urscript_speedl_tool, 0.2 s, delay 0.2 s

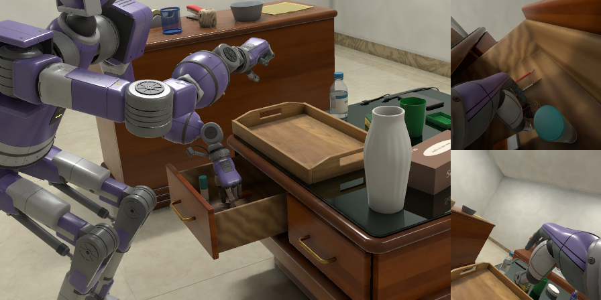R 62 417 1538, 32 72 61, 50 -68 54, 35, tips 15 12 124, 15 81 126, 7 43 74, -10 40 66. L -66 864 1610, -1 100 5, -45 -4 89, 26, tips 15 -19 124, 15 -77 125, 6 -43 74, -10 -40 66. Camera 880, -3 39 92, 100 8 0

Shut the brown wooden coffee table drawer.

speedl(in_tool([0.000, 0.000, 0.000, 0.00, 0.00, 0.00]), a=5) # right
rq_move(160) # right
set_thumb([0.000, 0.000, 0.000]) # right
set_index([0.000, 0.000, 0.000]) # right
set_middle([0.000, 0.000, 0.000]) # right
set_ring([0.000, 0.000, 0.000]) # right
speedl(in_tool([0.007, 0.005, -0.089, 0.00, 0.00, 0.00]), a=5) # left
rq_move(186) # left
set_thumb([0.000, 0.000, 0.000]) # left
set_index([0.000, 0.005, -0.004]) # left
set_middle([0.000, 0.000, 0.000]) # left
set_ring([0.000, 0.000, 0.000]) # left
